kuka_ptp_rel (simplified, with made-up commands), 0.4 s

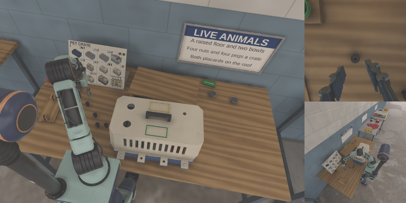R joints -31 41 -5 94 4 45 10, 503 251 118, 1 0 -100, 26 -97 0, 47. Torso joints 314. Base. Camera -223 -269 1192, 58 6 -81, 17 -98 5

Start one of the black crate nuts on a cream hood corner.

PTP_REL {A1 0.49, A2 5.86, A3 0.65, A4 0.01, A5 0.34, A6 -5.92, A7 -0.28}
